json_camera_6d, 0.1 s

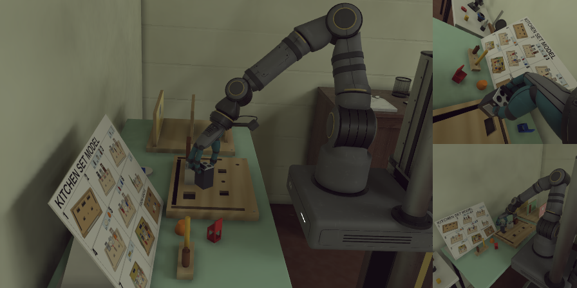R -30 61 1071, -8 91 40, -77 19 -60, 29, tips 13 19 104, 17 61 105, 3 61 105. Base. Camera 621, 6 -91 -41
{"arm": {"position": [-0.030, 0.061, 1.071], "rotation": [0.628, 0.361, -0.690, -0.774, 0.195, -0.602], "gripper": 0.029, "thumb": [0.013, 0.019, 0.104], "index": [0.017, 0.061, 0.105], "middle": [0.003, 0.061, 0.105]}, "base": [0.000, 0.000, 0.000]}

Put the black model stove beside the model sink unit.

{"arm": {"position": [-0.042, 0.052, 1.084], "rotation": [0.456, 0.402, -0.794, -0.885, 0.111, -0.452], "gripper": 0.015, "thumb": [0.014, 0.034, 0.101], "index": [0.017, 0.051, 0.103], "middle": [0.003, 0.057, 0.104]}, "base": [0.000, 0.000, 0.000]}
